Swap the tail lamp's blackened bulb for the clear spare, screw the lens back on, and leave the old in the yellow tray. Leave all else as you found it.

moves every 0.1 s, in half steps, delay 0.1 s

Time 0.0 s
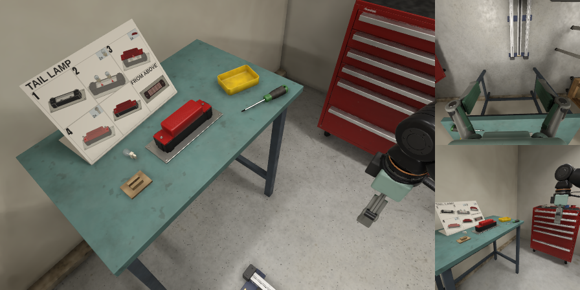C552 R568640312500600500433500426096e580594293

hold
R500496500
R500486500e500486500
R500472500e500472500
R500456500e500456500
R500442500e500442500
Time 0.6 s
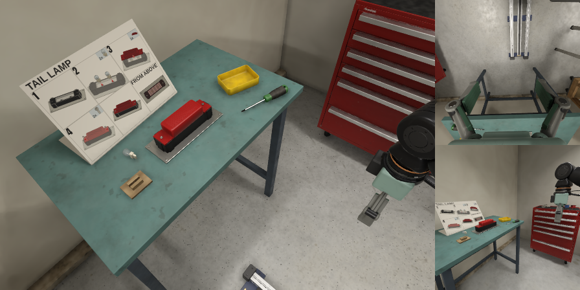C552 R568637312500600500433500426096e580590293

R500434500e500434500
R500434500e498436501
R500442500e500442500
R500448500e500448500
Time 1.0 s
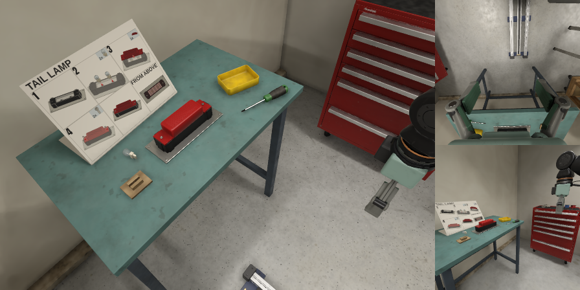C552 R568626312500600500433500426096e580579293

R500452500e500452500
R500452500e500452500
R500452500e500452500
R500452500e500452500
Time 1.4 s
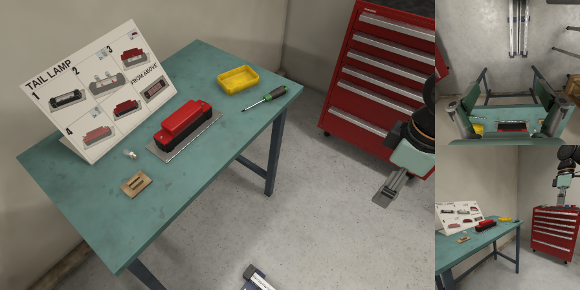C552 R568618312500600500433500426096e580570293

R500452500e500452500
R500454500e500454500
R500454500e500454500
R500458500e500458500
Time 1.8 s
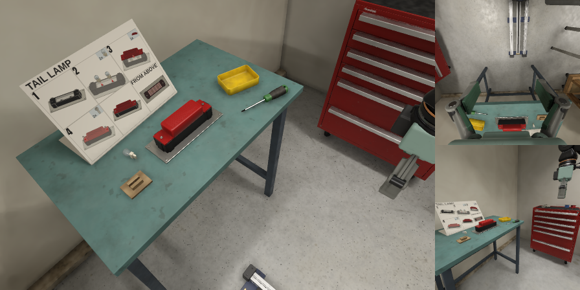C552 R568609312500600500433500426096e580562293

R500466500e500464500
hold
hold
hold
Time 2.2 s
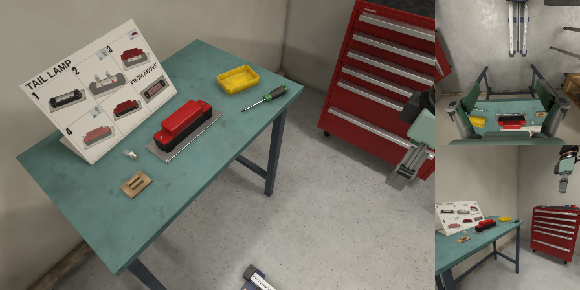C552 R568604312500600500433500426096e580558293

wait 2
R500498500
hold
B505500500
B515500500
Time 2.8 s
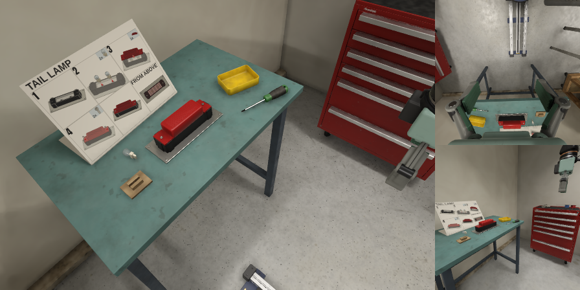C552 R568604312500600500433500426096e580558293

B527500500
B538500500
B548500500
B556501500
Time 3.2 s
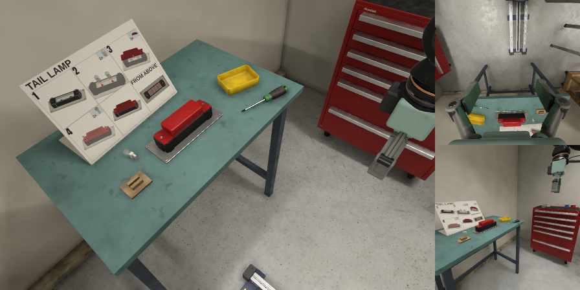C552 R560604320500600500433500426096e569558303

B563501499
B566500499
B568500500
B568501500
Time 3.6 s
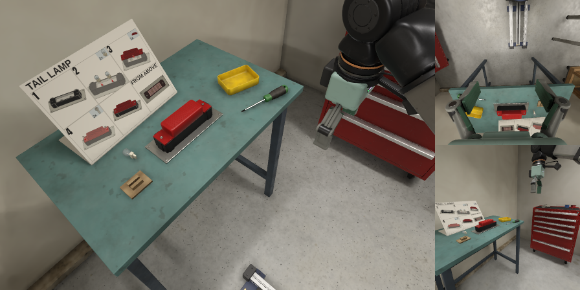C552 R540604339500600500433500426096e549558321

B565501500
B561500500
B554500500
B546501500
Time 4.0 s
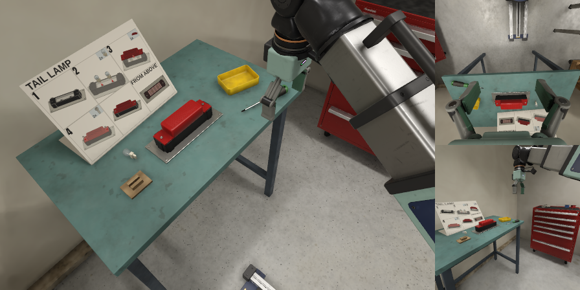C552 R520604357500600500433500426096e529558339

B536500500
B525500500
B513500499
hold
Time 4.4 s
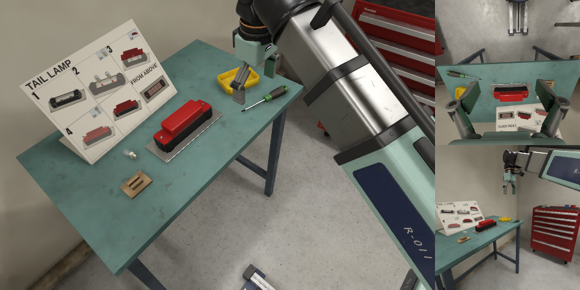C552 R509604366500600500433500426096e521558347

hold
hold
hold
hold
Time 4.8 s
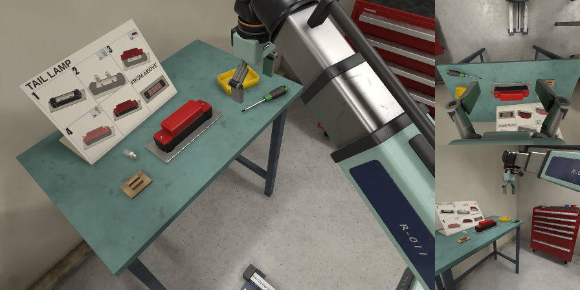C552 R509604366500600500432500426096e521558347

hold
hold
R513528534500524500496
R528554571500546500493
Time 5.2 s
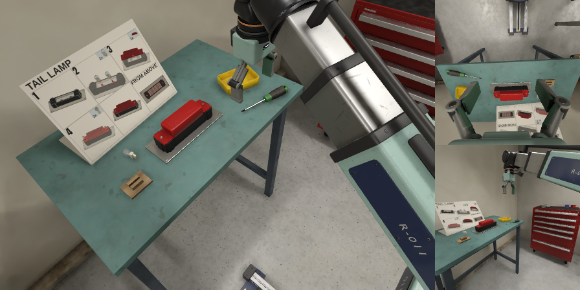C552 R510605367500600500431500428096e521558348

R537576600500564500500
R542580607500568500500
R541580605502570499496
R541582605502570499493
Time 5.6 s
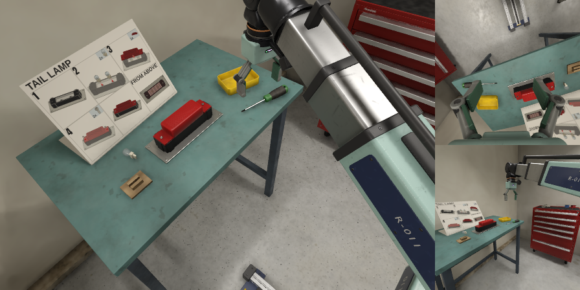C552 R516618384500600499408500460085e526569363

R541582605502570499500
R541580605503570501496
R541580605503570501500
R541580605500570500497
